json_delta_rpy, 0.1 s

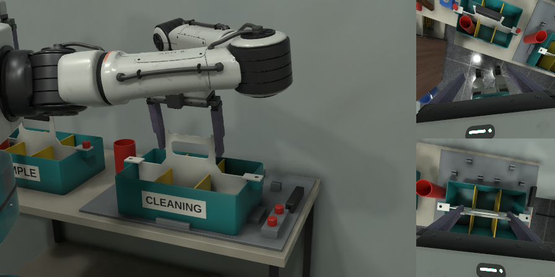R 317 -447 996, 23 -11 -97, -44 -90 0, 128. L 369 -5 1147, 0 0 -100, 0 -100 0, 128. Base. Camera -713 -421 1376, 94 -6 -33, -7 -100 -2

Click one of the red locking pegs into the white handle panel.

{"right": {"position": {"x": 0.0, "y": 0.0, "z": 3.5}}}
